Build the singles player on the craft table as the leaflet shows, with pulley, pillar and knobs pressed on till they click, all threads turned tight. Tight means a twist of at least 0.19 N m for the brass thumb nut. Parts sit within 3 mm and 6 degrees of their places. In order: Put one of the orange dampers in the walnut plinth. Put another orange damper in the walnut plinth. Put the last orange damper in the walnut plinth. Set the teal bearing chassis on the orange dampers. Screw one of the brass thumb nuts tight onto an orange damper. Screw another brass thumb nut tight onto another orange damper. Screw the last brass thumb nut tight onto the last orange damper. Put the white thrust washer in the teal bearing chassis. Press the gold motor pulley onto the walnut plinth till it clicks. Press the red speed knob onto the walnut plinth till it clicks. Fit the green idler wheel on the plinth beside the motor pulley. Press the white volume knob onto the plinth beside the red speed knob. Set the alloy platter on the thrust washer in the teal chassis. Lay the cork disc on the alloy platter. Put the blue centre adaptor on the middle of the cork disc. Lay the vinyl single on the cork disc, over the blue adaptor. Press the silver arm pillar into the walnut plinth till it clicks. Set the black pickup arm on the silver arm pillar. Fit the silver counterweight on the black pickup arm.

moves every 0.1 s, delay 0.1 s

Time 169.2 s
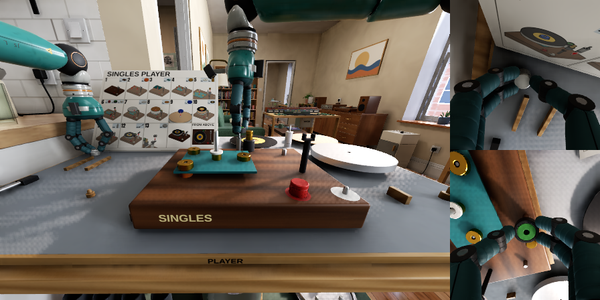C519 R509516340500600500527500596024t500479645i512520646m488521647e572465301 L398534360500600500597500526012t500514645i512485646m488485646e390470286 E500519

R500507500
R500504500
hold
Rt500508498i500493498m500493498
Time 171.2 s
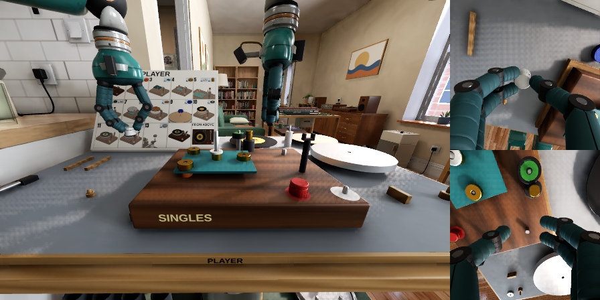C519 R528508333500600501527499596036t500473646i512526646m488526647e590462295 L444513338500600500597500526012t500514645i512485646m488485646e391459287 E500519

R548494481e541491473 L547491478
R547495482 L546491478
R547494482 L547490478
R548494482 L547492477
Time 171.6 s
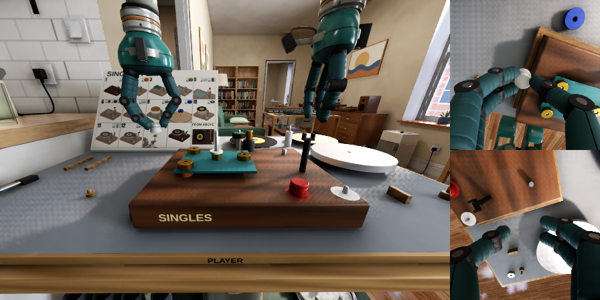C519 R548505324500600501527499596036t500473646i512526646m488526647e609458283 L465509328500600500597500526012t500514645i512485646m488485646e400456292 E500519

R548494482 L547491477
R547495482 L546491478
R547495482 L547491478
R545494482 L547492478
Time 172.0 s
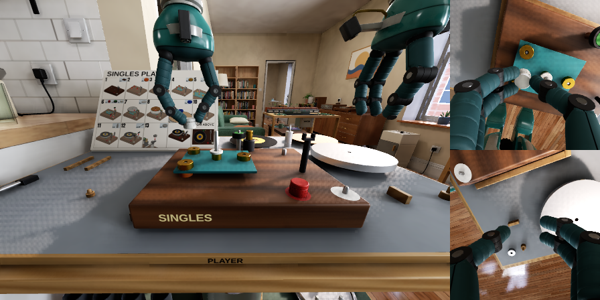C519 R569502316500600501527500596036t500473646i512526646m488526647e623455267 L485505319500600500597500526012t500514645i512485646m488485646e414454298 E500519

R540495484 L546492478
R535496487 L546491478
R528497490 L546491478
R520497493 L547492478
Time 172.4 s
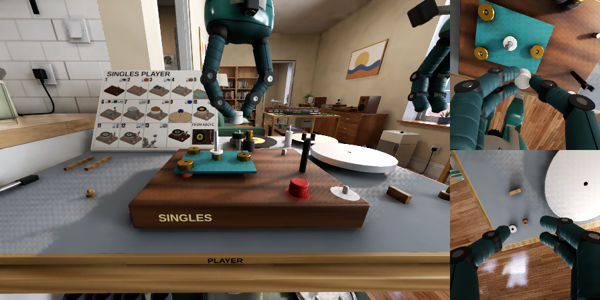C519 R587500309500600500527500596036t500473646i512526646m488526647e631449250 L506501309500600500597500526012t500514645i512485646m488485646e432452302 E500519

R511498496 L547493477
L546496478
L545504478
L542514480
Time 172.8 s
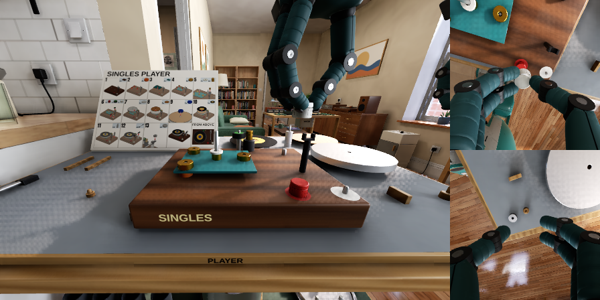C519 R592499306500600500527500596036t500473646i512526646m488526647e632447244 L528499298500600500597500526012t500514645i512485646m488485646e457449300 E500519

L531524485
L519530491
L509528496
L503521499500500500500
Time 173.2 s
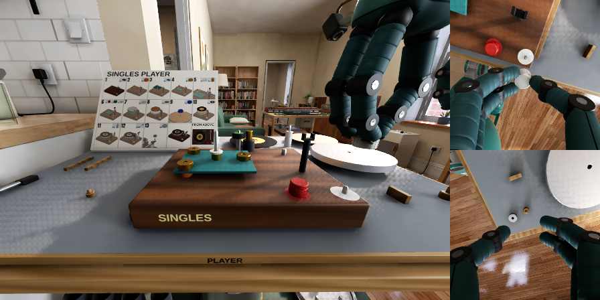C519 R592499306500600500527500596036t500473646i512526646m488526647e632447244 L540508292500600500597500526012t500514645i512485646m488485646e465453298 E500519

L500513500
hold
L500500500
hold
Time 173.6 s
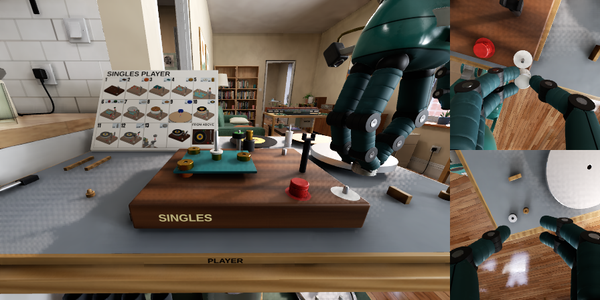C519 R592499306500600500527500596036t500473646i512526646m488526647e632447244 L541514292500600500597500526012t500514645i512485646m488485646e466456298 E500519

L500501501
L498507504503500500500
L496513507506500501500
L497515505505500501500
L499513502503500500500
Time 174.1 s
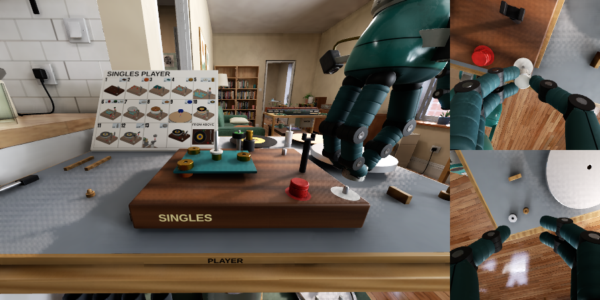C519 R592499306500600500527500596036t500473646i512526646m488526647e632447244 L540518294499600506597499526012t500514645i512485646m488485646e466457298 E500519

L500511500502500500500
L500508500
hold
hold
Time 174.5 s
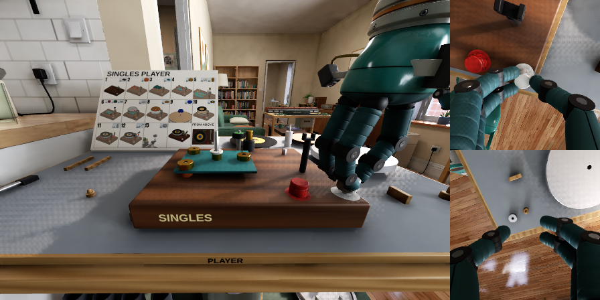C519 R592499306500600500527500596036t500473646i512526646m488526647e632447244 L540522294499600508597499526012t500514645i512485646m488485646e466459298 E500519

L500500500
hold
L500499500
L500491499i500511495m500511496
L500482499
L502480496
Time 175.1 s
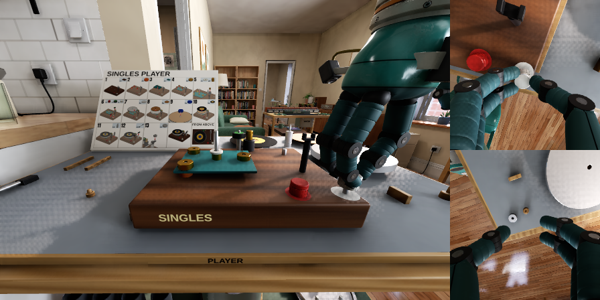C519 R592499306500600500527500596036t500473646i512526646m488526647e632447244 L540519294499600508597499526012t500514645i512486646m488485646e466458298 E500519

L504484493
L503492494
hold
hold
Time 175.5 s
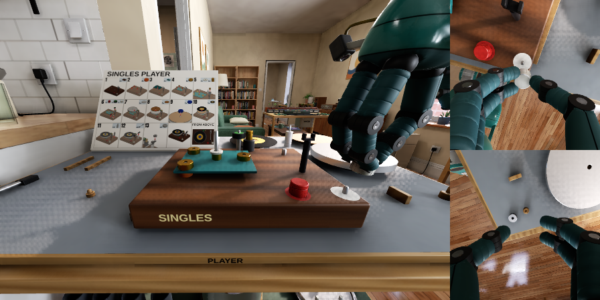C519 R592499306500600500527500596036t500473646i512526646m488526647e632447244 L541514292499600508597499526012t500514645i512486646m488485646e467455298 E500519

hold
L499507505496500501500
L498514509493500502500
L498516507493500502500
L499513504496500501500
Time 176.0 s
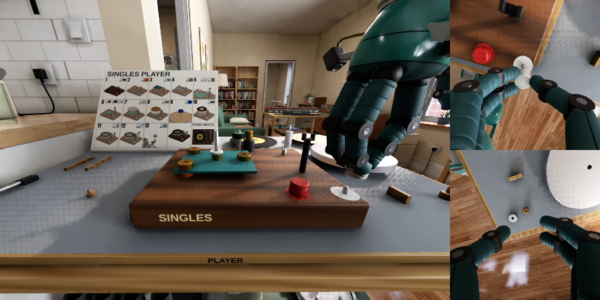C519 R592499306500600500527500596036t500473646i512526646m488526647e632447244 L540517294497600502597502526012t500514645i512486646m488485646e467457298 E500519

L500511501498500500500
L500509500
hold
hold
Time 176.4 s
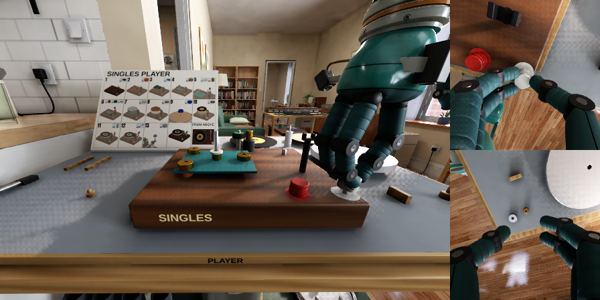C519 R592499306500600500527500596036t500473646i512526646m488526647e632447244 L540522295497600498597504526012t500514645i512486645m488485646e467461298 E500519

hold
L500503500t500478489i500518492m500519492
L500506500t500465477i500528485m500530484
L500507500t500461472i500532482m500534481
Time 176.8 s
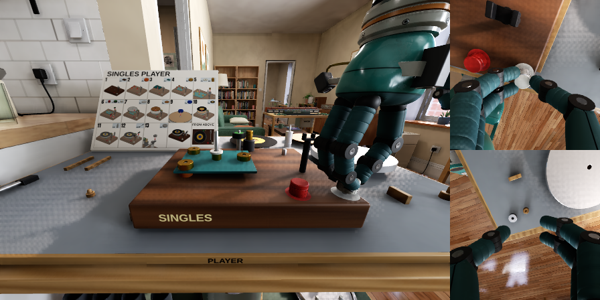C519 R592499306500600500527500596036t500473646i512526646m488526647e632447244 L540522295497600498597504526011t500514645i512486645m488485646e467461298 E500519

L501507500
L500509500t500463474i500532482m500534481
L500511499
L500514499
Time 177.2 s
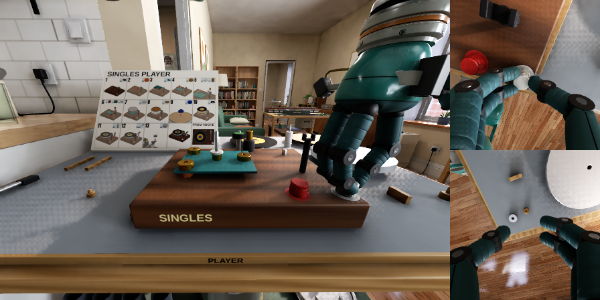C519 R592499306500600500527500596036t500473646i512526646m488526647e632447244 L540524295497600498597503526009t500512643i512486645m488485646e467462298 E500519

L500515499t500462472i500531483m500533482
L500516499
hold
hold
